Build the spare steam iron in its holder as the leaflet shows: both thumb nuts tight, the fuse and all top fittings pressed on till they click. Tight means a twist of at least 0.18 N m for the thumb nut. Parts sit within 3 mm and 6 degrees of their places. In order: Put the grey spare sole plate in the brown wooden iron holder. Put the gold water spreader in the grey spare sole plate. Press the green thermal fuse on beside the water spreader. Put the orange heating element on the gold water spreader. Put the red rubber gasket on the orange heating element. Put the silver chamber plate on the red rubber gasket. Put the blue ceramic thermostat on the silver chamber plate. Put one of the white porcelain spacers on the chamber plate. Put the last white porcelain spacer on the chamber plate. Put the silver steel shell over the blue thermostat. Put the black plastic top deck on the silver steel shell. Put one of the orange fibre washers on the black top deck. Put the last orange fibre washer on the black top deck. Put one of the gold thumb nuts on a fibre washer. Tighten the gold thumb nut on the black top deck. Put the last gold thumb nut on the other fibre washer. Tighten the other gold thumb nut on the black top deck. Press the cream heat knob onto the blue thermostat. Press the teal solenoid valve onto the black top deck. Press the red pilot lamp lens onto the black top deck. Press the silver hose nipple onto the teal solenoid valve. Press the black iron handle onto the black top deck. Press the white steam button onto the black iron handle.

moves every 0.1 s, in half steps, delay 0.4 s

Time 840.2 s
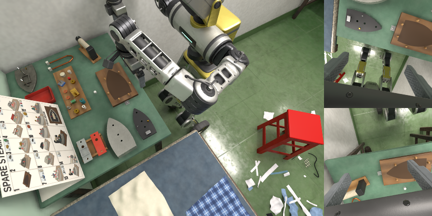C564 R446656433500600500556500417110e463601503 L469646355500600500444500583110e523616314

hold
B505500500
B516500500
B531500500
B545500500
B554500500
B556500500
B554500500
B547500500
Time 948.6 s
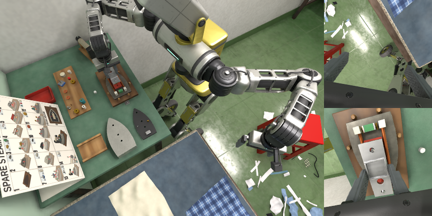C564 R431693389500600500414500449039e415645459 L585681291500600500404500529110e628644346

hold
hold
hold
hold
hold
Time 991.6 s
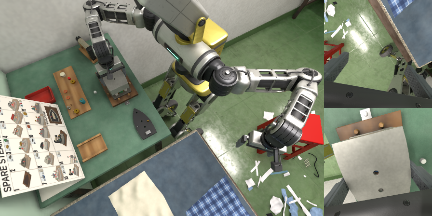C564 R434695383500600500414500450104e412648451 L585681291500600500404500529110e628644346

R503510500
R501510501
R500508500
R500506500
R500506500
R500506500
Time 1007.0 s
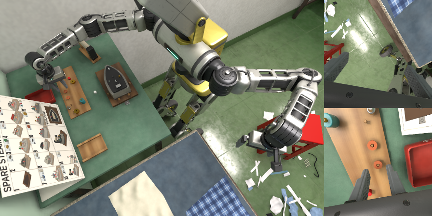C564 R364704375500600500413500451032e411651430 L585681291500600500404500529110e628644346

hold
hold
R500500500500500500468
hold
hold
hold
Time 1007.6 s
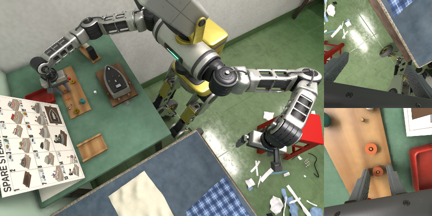C564 R364710375500600500413500451032e411654429 L585681291500600500404500529110e628644346

R500494500
R500484500
R510472502
R528466501
R555462503
R585460506e500482558
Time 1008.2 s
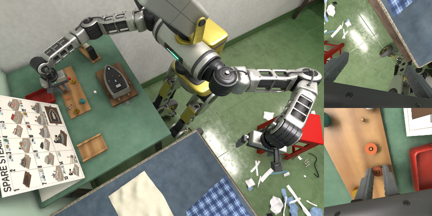C564 R364710375500600500413500451019e411654429 L585681291500600500404500529110e628644346

R606462508e502482561
R617466508e505494553
R621468510e506498541
R621468510e505494531
R623470508e502488517
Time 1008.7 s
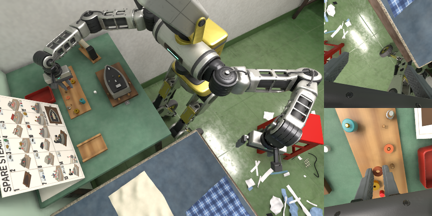C564 R376701375499600500413499451019e411651439 L585681291500600500404500529110e628644346

R623470508e501492507
R617474508e499492499
R609480508
R588492506
R559504502
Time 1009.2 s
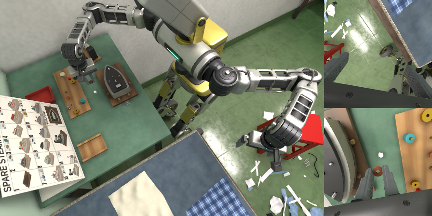C564 R405692378499600500413499451019e412648449 L585681291500600500404500529110e628644346

R534508501
hold
hold
hold
R500502500
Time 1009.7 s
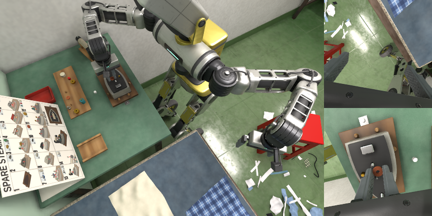C564 R434688380499600500413499451019e412647447 L585681291500600500404500529110e628644346

R501506499
R501510499
R500512500
R500510500
R500508500
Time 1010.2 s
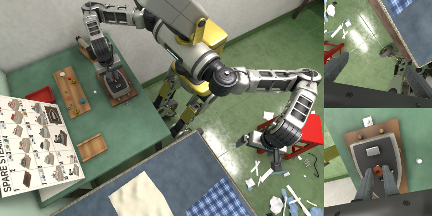C564 R436689380500600500413500451019e412648447 L585681291500600500404500529110e628644346

R500506500
R500506500
R500510500
R500514500
R500512500
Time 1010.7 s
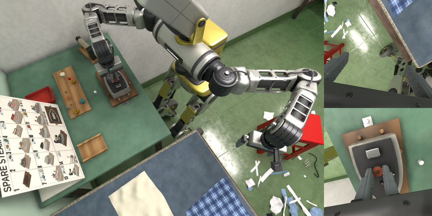C564 R436691380500600500413500451019e412649447 L585681291500600500404500529110e628644346

R500510500
R499510499
R499508499
R500508500
R500512500
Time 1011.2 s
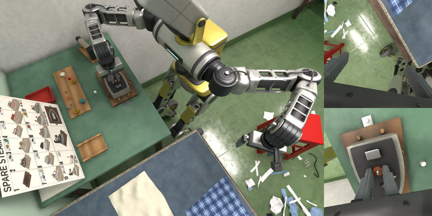C564 R436694380500600500413500451019e412650447 L585681291500600500404500529110e628644346

R500500500
hold
hold
hold
hold
hold
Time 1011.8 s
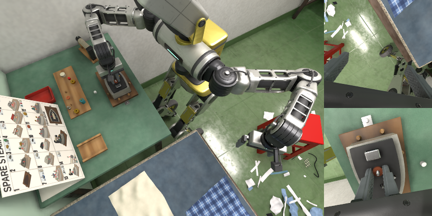C564 R436694380500600500413500451019e412650447 L585681291500600500404500529110e628644346

R500500500500500500514
R500500500500500500509
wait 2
R500494500
R500484500
R496474498500498500500
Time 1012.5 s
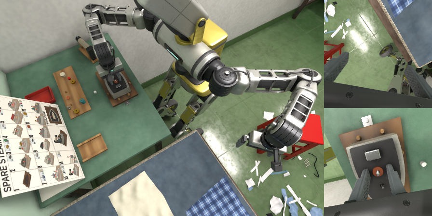C564 R436694380500600500413500451033e412650447 L585681291500600500404500529110e628644346

R489466497500494500500
R471472492500482500500
R441486487500464500500
R413502480500448500500
R393512477500436500500
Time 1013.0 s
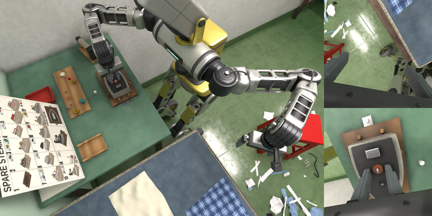C564 R436692380500600500413500451028e412649447 L585681291500600500404500529110e628644346

R383516475500428500500
R379520473500426500500
R378522472499426501500
R378522472499424501500
R385522474500428503500
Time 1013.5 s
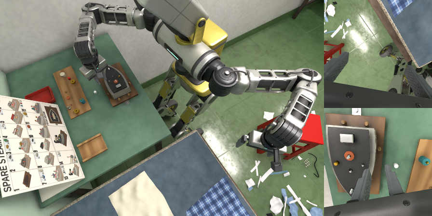C564 R417688376501600500437500422028e411649446 L585681291500600500404500529110e628644346

R395520475500434503500
R413514480500446503500
R438510487500462503500
R464506490500478503500
hold
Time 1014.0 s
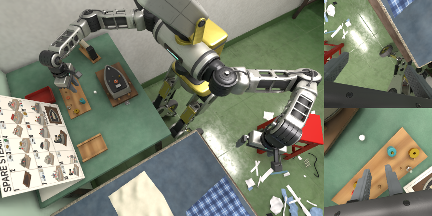C564 R388693369502600500496500400028e411650434 L585681291500600500404500529110e628644346

R496500498499498501500
hold
R500500500
R501508499500500500504
R499522499
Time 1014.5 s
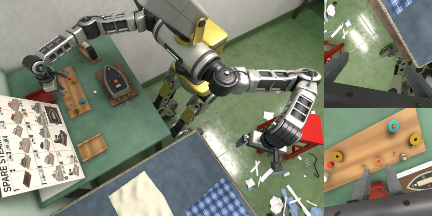C564 R370696365501600501532501405028e412648423 L585681291500600500404500529110e628644346

R499540499
R500556500
R500554500
R500540500
R500522500
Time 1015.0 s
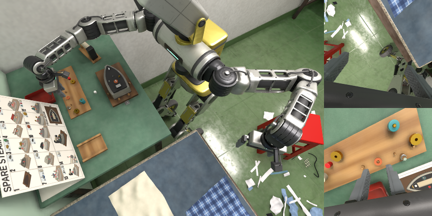C564 R370698365500600500533500406032e412649423 L585681291500600500404500529110e628644346

R500508500
R500502500
hold
hold
R500500500500500500468
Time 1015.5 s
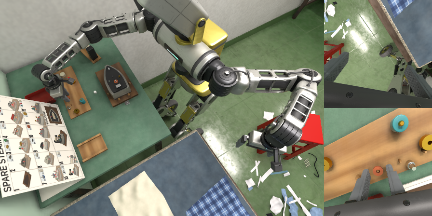C564 R370710365500600500533500406032e412655423 L585681291500600500404500529110e628644346

hold
hold
hold
R500494500
R500486500
R507476504
